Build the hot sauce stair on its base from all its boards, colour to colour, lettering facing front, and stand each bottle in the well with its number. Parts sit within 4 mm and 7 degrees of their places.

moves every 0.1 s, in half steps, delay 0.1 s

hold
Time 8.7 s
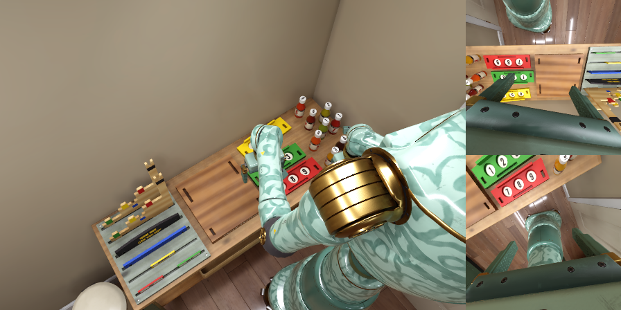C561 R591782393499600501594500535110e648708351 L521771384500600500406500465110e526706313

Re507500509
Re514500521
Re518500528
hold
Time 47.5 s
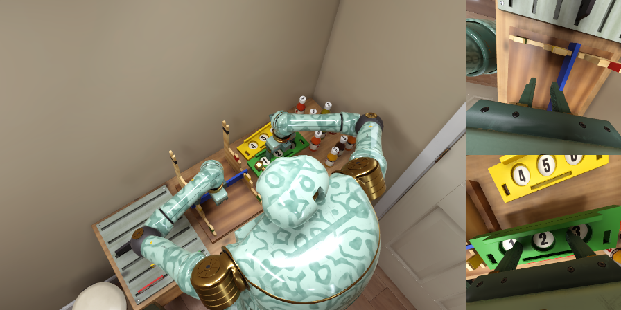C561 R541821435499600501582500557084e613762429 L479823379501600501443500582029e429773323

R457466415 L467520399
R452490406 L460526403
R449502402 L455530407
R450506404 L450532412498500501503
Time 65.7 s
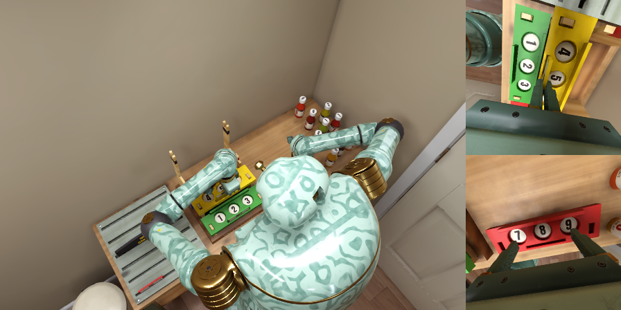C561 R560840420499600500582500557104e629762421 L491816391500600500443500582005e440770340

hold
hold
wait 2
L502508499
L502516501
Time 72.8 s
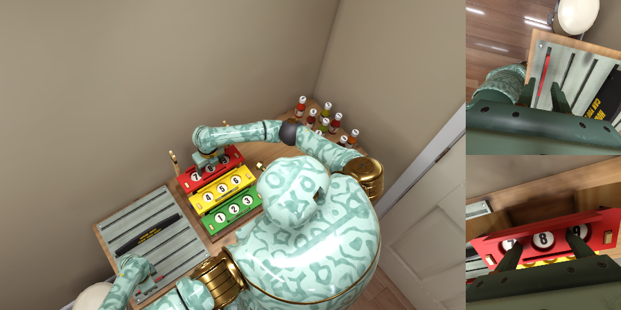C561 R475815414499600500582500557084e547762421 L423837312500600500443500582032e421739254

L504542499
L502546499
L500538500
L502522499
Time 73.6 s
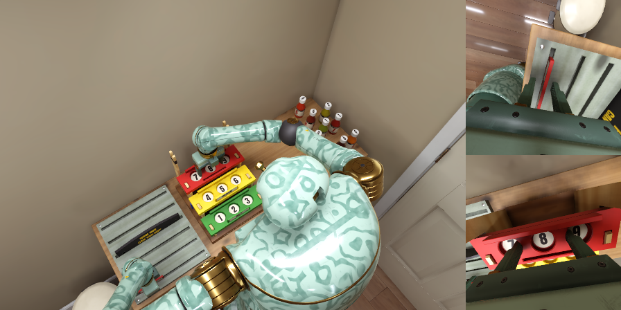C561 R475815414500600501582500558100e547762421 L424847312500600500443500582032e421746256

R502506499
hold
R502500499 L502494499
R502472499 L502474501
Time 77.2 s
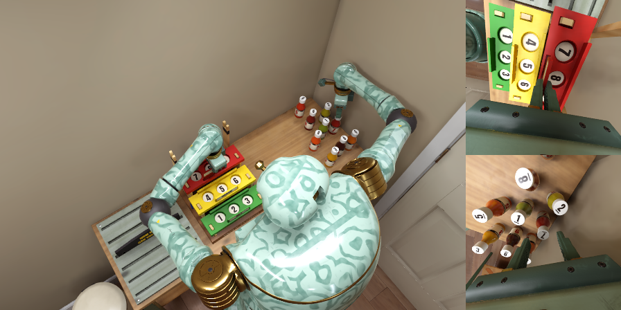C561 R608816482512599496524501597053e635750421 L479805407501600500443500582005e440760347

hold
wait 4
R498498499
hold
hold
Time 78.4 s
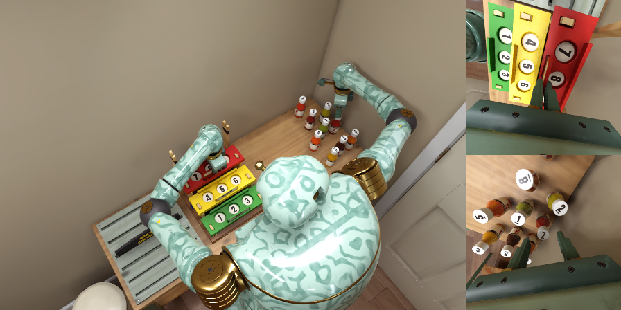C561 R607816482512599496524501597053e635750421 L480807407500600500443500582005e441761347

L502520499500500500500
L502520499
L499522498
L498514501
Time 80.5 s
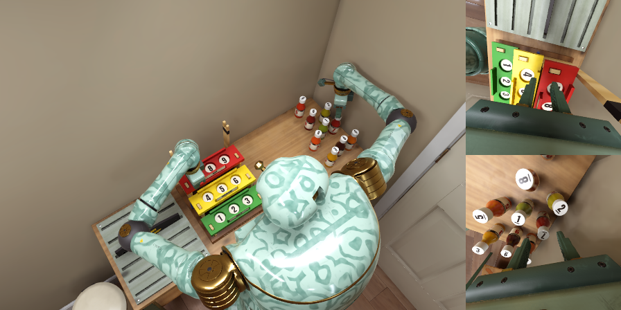C561 R608816482512599496524501597053e635750421 L457807390500600501443499582029e424763324

L424532439498500501504e476514417
L424534439
L425536440500498500503
L427538440
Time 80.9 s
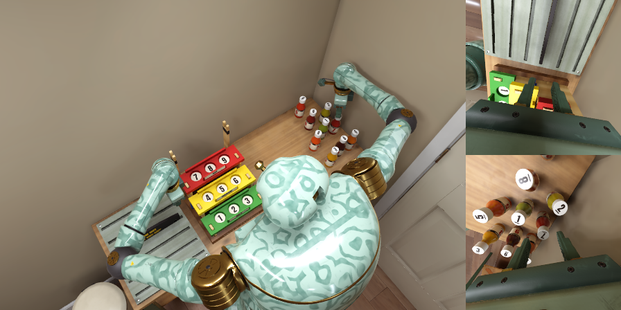C561 R608816482512599496524501597053e635750421 L440814377500600500443500582035e419766305

L427540440
L429540441
L435538446
L445534453
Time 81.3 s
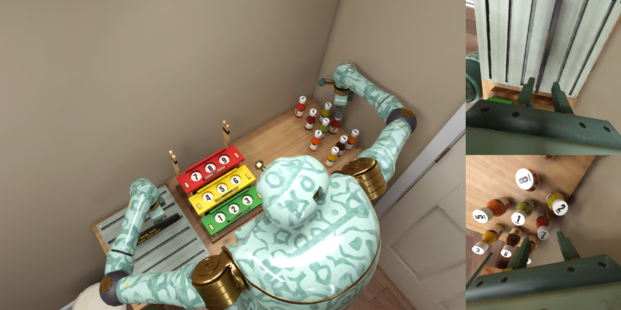C561 R608816482512599496524501597053e635750421 L424823364500600500443500582035e418766290

L456526463
L475514478
hold
hold
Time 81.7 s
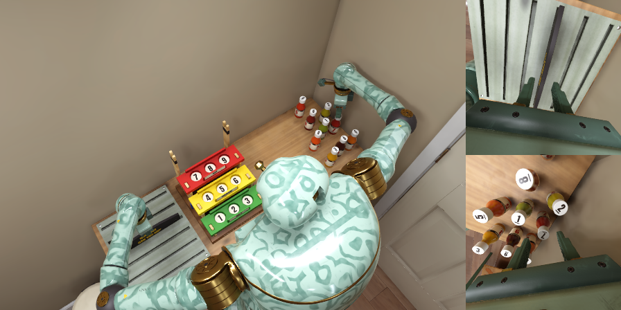C561 R607816482512599496524501597053e635750421 L417828357500600500443500582035e418765285

hold
hold
L500526500500502500500
L501554502
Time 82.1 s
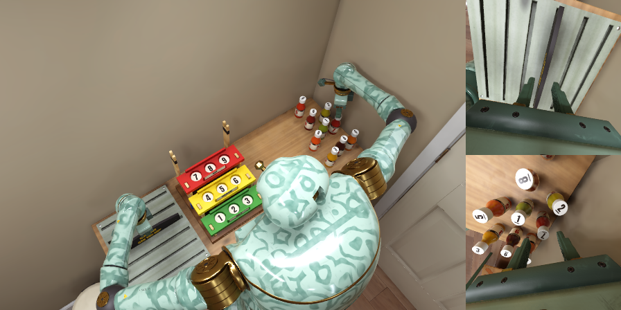C561 R608816482512599496524501597053e635750421 L416828357500600500443500582035e419766286

L501560502
L500548500
L500526500
L501508498
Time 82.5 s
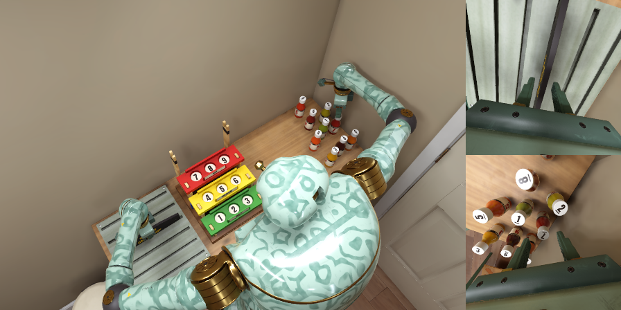C561 R607816482512599496524501597053e635750421 L417840358500600500443500582035e421771287

hold
L500498500500500500465
hold
hold
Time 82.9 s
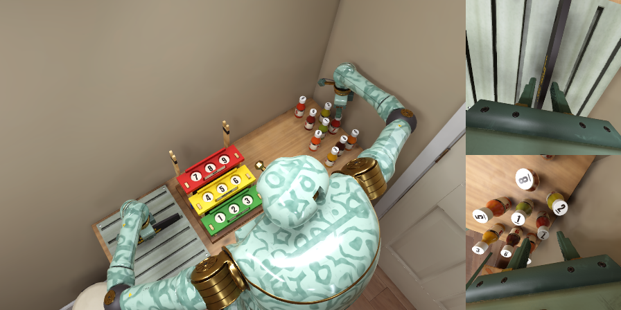C561 R608816482512599496524501597053e635750421 L417840358500600500443500582008e421771287

hold
L500496500
L500474500
L499446498
L499418498
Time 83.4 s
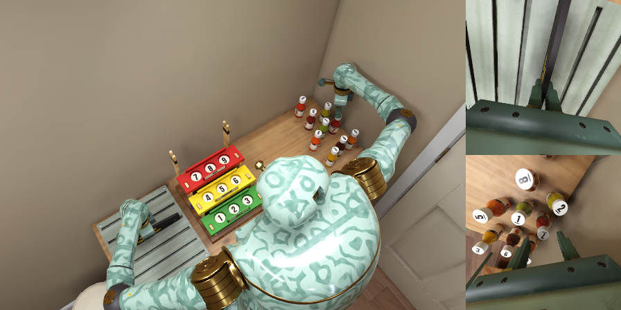C561 R607816482512599496524501597053e635750421 L416837358500600500443500582009e420768286

L502402499
L508396506
L514396513
L526402524
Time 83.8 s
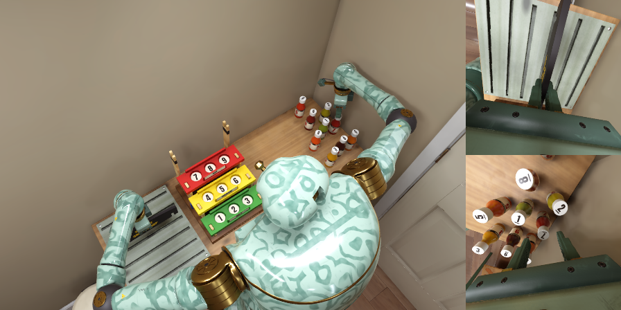C561 R608816482512599496524501597053e635750421 L418816358500600500443499582008e415759286

L538410537
L552420550
L560432558e497480576
L563440561e503482582
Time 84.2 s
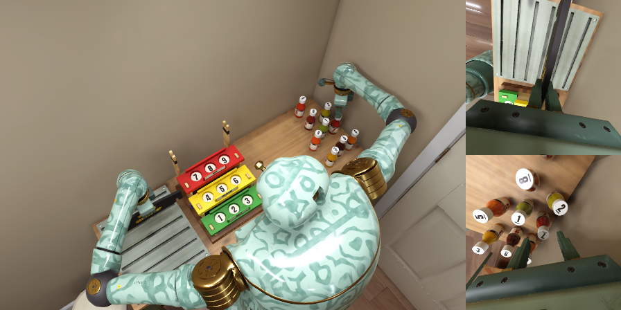C561 R607816482513599496524501597053e635750421 L427797367500600500443500582008e414753299

L566444564
L566446564
L564446565
L563446567
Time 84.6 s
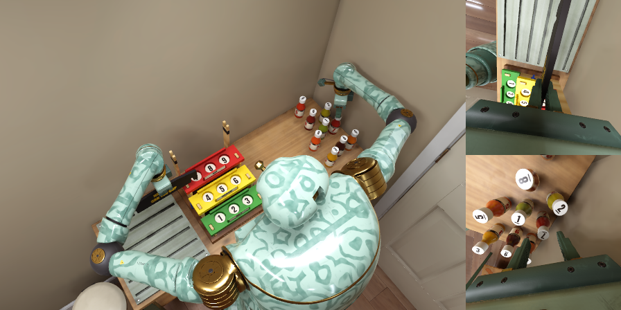C561 R607816482513599496524501597053e635750421 L441785382500600500443500582008e416745319

L562446570
L560446572
L556446573e547462582
L549448577
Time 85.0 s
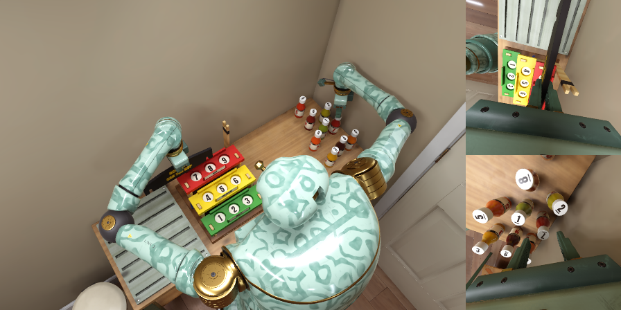C561 R608816482513599496524501597053e635750421 L454773397500600499443501582008e424735338

L544448581
L541452584
L536462581502500501500
L526488568
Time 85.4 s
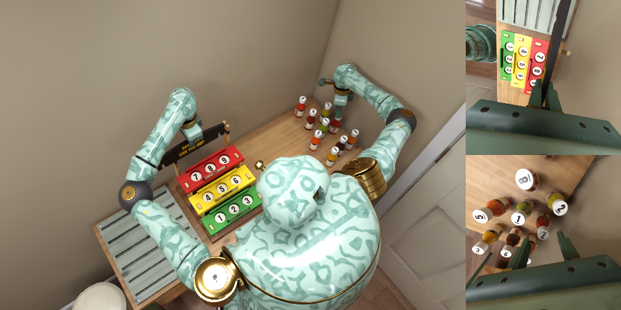C561 R608816482513599496524501597053e635750421 L464763416500600499443501582008e439727354

L519510551
L510512526
hold
hold
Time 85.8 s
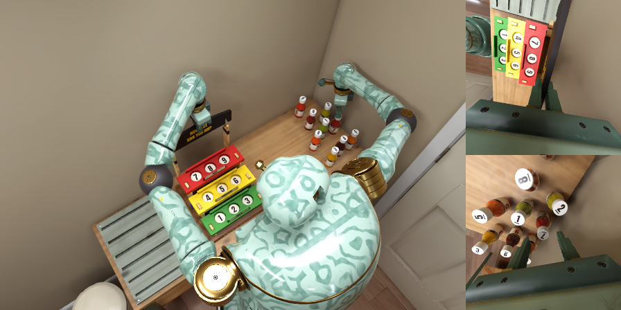C561 R608816482512599496524501597053e635750421 L468763425500600500443500582008e446728359

hold
hold
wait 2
L499500498
L499500496
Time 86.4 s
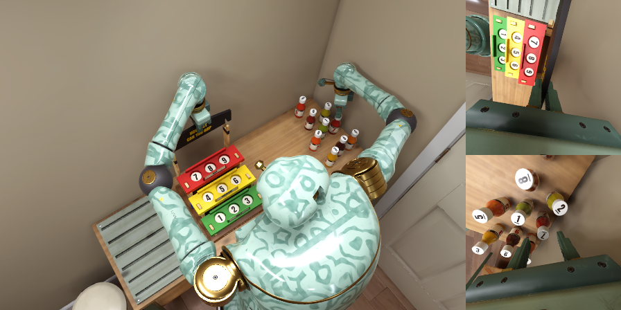C561 R608816482512599496524501597053e635750421 L468764425500600500443500582008e446728358

hold
hold
hold
L501506502
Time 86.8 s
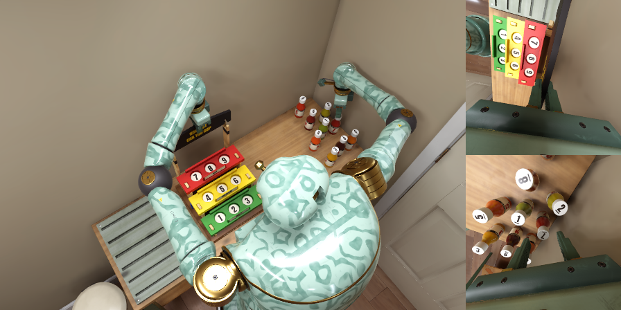C561 R608816482512599496524501597053e635750421 L468764424500600500443500582008e445728358

L501514502499500498500
L500518500
L500520500e500524500
L502526499
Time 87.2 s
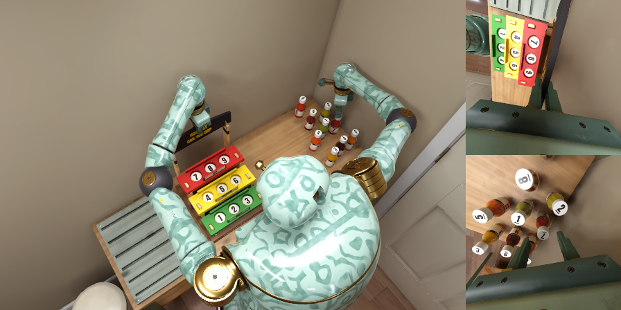C561 R608816482512599496524501597053e635750421 L467768425501600500443501582008e446732358

L502534499
L499536498
L499538498
L501538498
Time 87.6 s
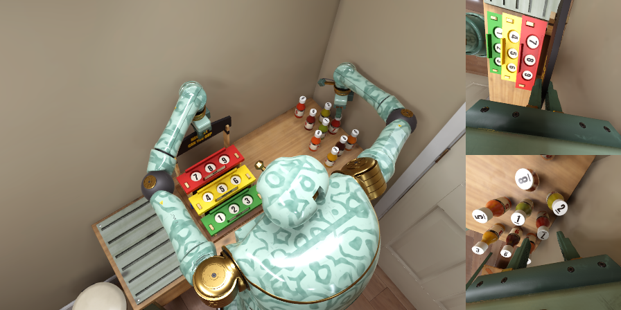C561 R608816482512599496524501597053e635750421 L468776425501600500443501582008e445738358

L499534498
L499520498
L499506498
hold
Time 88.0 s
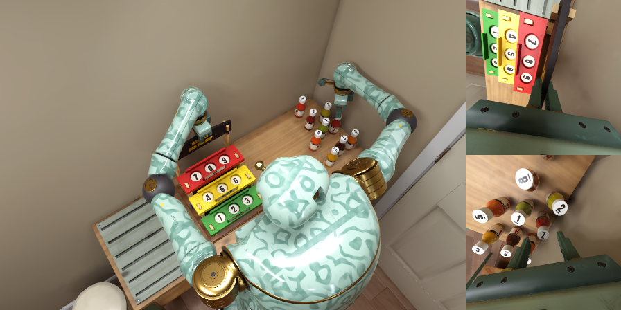C561 R608816482512599496524501597053e635750421 L468780425501600500443500582009e445741358

hold
R505526496501502498500
R509552493
R509558495501502498500
R510548497
